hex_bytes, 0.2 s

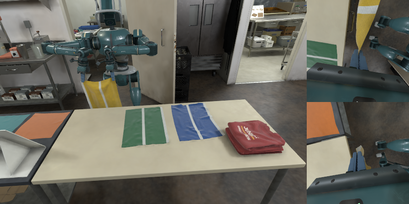R -548 519 1167, -25 97 -2, -4 1 100, 2. L -323 522 1176, 1 100 1, -3 -1 100, 2. Base. Camera 1524, -3 53 85, 100 5 0

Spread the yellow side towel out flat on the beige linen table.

7BA777939800800800FFF7F4771940800800800FFF800800800
